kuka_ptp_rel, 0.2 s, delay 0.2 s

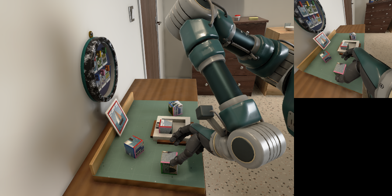R joints 122 0 -119 121 -82 106 49, 419 -38 103, 69 -18 -71, -26 -97 0, 65, tips 15 7 125, 24 87 125, 7 86 126, -10 40 66, -22 39 60. Torso joints 554. Camera 498 345 478, -4 -88 -47, -99 8 -8

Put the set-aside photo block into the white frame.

PTP_REL {A1 -0.88, A2 -0.14, A3 -0.89, A4 0.37, A5 -0.81, A6 -0.51, A7 0.90}
GRIP(56.0)
SET_thumb({thumb_x 0.0, thumb_y 3.1, thumb_z 0.0})
SET_index({index_x 0.0, index_y -3.6, index_z 0.0})
SET_middle({middle_x 0.0, middle_y -3.8, middle_z 0.0})
